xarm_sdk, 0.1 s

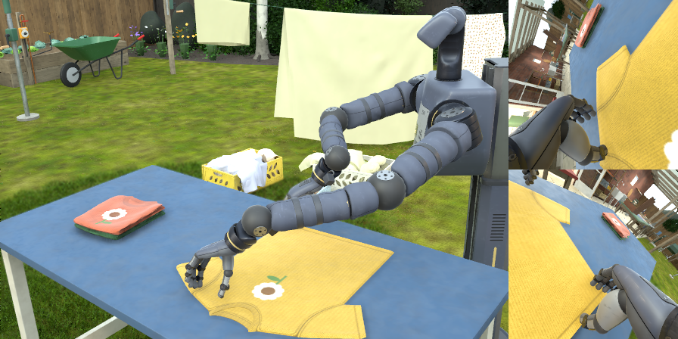R 494 181 41, 1 0 -100, 100 -9 1, 54, tips 15 13 124, 21 82 126, 4 83 125, -12 84 122, -27 86 110. L 712 537 35, 23 30 -93, -85 53 -3, 57, tips 15 -11 124, 21 -83 125, 4 -83 125, -12 -83 122, -27 -85 109. Base. Camera 476 1707 785, 9 -93 -35, -100 -8 -4
right.set_servo_cartesian([493.5, 181.4, 40.9, 179.2, -0.1, 84.9])
right.set_gripper_position(482)
right.move_thumb(14.7, 13.0, 124.3)
right.move_index(21.0, 82.2, 125.6)
right.move_middle(4.1, 82.8, 125.3)
right.move_ring(-12.4, 84.0, 121.7)
right.move_little(-27.5, 85.6, 109.5)
left.set_servo_cartesian([712.1, 537.0, 34.7, -178.0, 22.1, -121.3])
left.set_gripper_position(505)
left.move_thumb(15.2, -10.7, 124.1)
left.move_index(21.0, -82.7, 125.5)
left.move_middle(4.1, -82.9, 125.1)
left.move_ring(-12.4, -83.5, 121.6)
left.move_little(-27.1, -85.1, 109.1)
base.move(0.0, 0.0, 0.0)

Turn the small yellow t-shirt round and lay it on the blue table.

right.set_servo_cartesian([493.4, 184.1, 29.6, 179.1, -0.2, 85.0])
right.set_gripper_position(511)
right.move_thumb(14.6, 10.3, 124.3)
right.move_index(21.0, 83.2, 125.6)
right.move_middle(4.1, 83.1, 125.4)
right.move_ring(-12.5, 83.8, 121.7)
left.set_servo_cartesian([713.1, 537.7, 27.9, -177.6, 22.1, -121.1])
left.set_gripper_position(507)
left.move_thumb(15.4, -10.4, 124.2)
left.move_index(20.9, -82.9, 125.5)
left.move_middle(4.1, -82.8, 125.1)
left.move_ring(-12.4, -83.3, 121.6)
